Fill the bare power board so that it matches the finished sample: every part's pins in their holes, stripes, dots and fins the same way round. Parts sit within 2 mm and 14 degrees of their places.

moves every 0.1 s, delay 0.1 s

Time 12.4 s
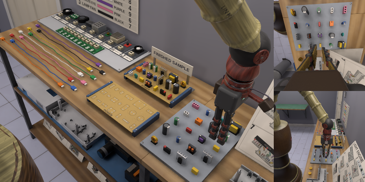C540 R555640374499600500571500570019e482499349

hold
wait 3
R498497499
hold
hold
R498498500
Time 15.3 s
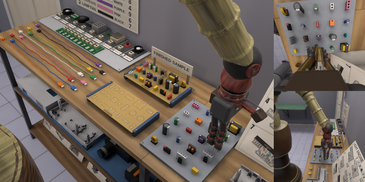C540 R554648376500600500576500565008e485504351

R454475520500529501500
R444483524500532501500
R441490526500533501500
R439495526500533501500
R438498526500533501500
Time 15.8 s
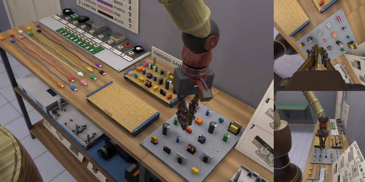C540 R529639387501600500599499517008e470490356

R438498526500533501500
R438499526500533501500
R441499526501532501500
R444500524501530501500
R451502521501527501500
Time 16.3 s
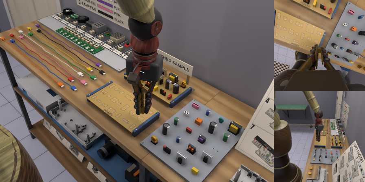C540 R499639401501600500592499461008e454483364

R458506517500523501500
R468512513500520501500
R478515510501517501500
R489515504501511501500
R496512500
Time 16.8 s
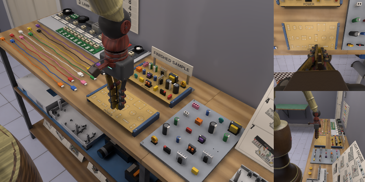C540 R482644409500600500572499430008e446483371

R500506499
hold
hold
hold
hold
hold
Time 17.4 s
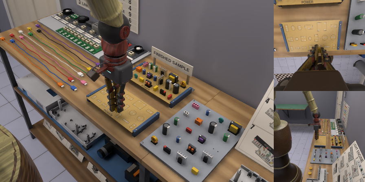C540 R482647409500600500571500429008e447485372

R501499498
hold
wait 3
R500500500
R501502500
R500504500
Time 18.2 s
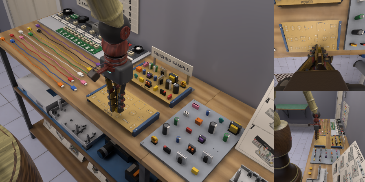C540 R482647409500600500571500429008e447485372

R500504499
R500504499
R500503498
R499503498
R499503499
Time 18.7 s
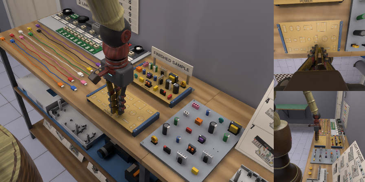C540 R482650409500600500571500429008e449487374

R500503499
R500503499
R500503499
R500503499
hold
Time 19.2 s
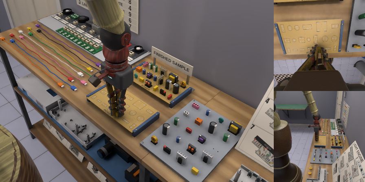C540 R482652409500600500571500429008e450489375

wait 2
R499498499500500500510
R499498499500500500507
hold
R500498499
hold
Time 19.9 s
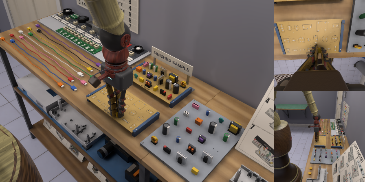C540 R482652409500600500571500429012e450489375

hold
hold
hold
R500491499
R500482499
R503471498
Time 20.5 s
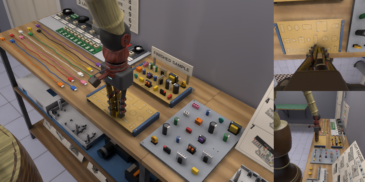C540 R482652409500600500571500429015e449489374

R508468494500500500507
R526476485
R543488476
R555498469
R559499468
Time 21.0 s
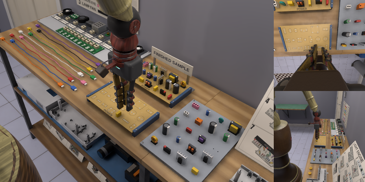C540 R491640403500600500571500429015e450482366

R557499468
R553500470
R546504473
R540508478
R529514483
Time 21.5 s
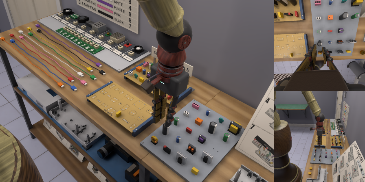C540 R519641388499600501571501429022e464488358

R520516489
R510515494
R504511498
R499506499
hold
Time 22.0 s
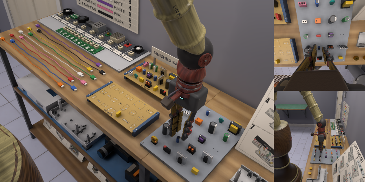C540 R529649383500600500571500429022e473495356

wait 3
R498498500
hold
R498498500
hold
hold
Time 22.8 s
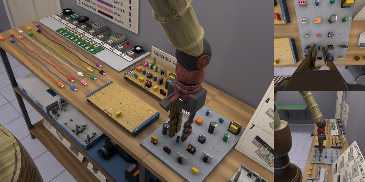C540 R529649383500600500571500429022e473495356

R499504500
R499509500
R498511500
R499509500500500500478
R499505500
R499502500
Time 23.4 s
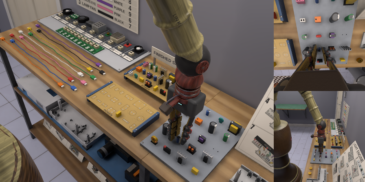C540 R529654383500600500571500429022e474498357

hold
R498499500
hold
hold
R499491499
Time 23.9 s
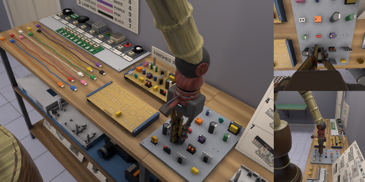C540 R529655383500600500571500429010e475499358

R499482500
R498470501501497500500
R495464503500492500500
R482465514500480500500
R467471526500468500500
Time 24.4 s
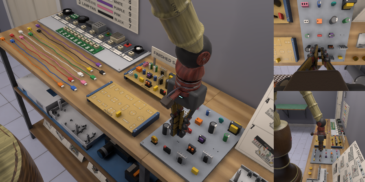C540 R528645384500600500574500433010e470492356

R456482537500460500500
R452491541500458500500
R450498542500458501500
R450499541500458501500
R451500539500459501500
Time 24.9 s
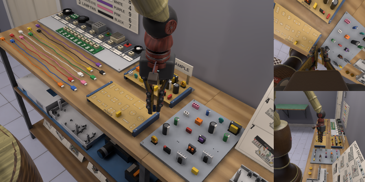C540 R508637401501600500600499492010e456484364

R454502537501460501500
R460506533501465501500
R467510528501469501500
R476515520501473501500
R484518513501478501500
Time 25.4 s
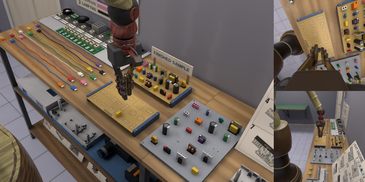C540 R486640420501600499584500554010e446485375

R492517505501487501500
R498512501501495500500
R500505499
hold
hold
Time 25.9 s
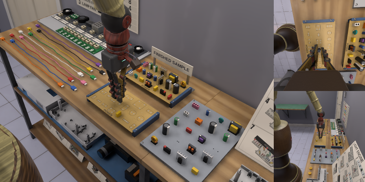C540 R482647423500600500571500571010e446489380

hold
hold
R501499499
R502499498
hold
hold
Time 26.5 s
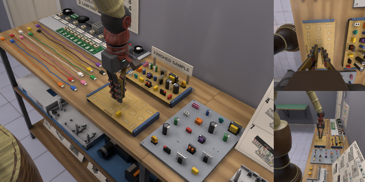C540 R482647423500600500571500570010e447489380

hold
R500500499
R499502499
R499504499
R500504499
R500504499
